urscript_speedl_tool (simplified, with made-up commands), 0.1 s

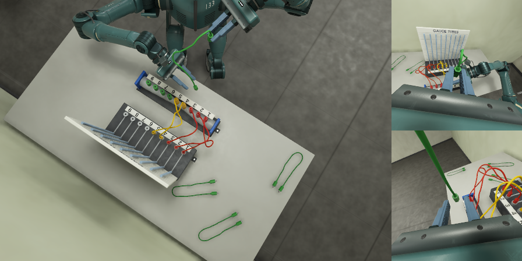R -30 888 304, 71 48 -52, -62 7 -78, 34. L 47 643 359, -73 48 -49, -56 0 83, 15. Base. Camera 1187, 0 99 13, 100 0 0

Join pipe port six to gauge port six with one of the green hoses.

right: speedl(in_tool([0.003, -0.008, 0.058, -0.01, 0.01, 0.08]), a=5)
right: rq_move(176)
left: speedl(in_tool([0.000, 0.000, 0.000, 0.00, 0.00, 0.00]), a=5)
left: rq_move(255)
set_base([0.000, 0.000, 0.00])
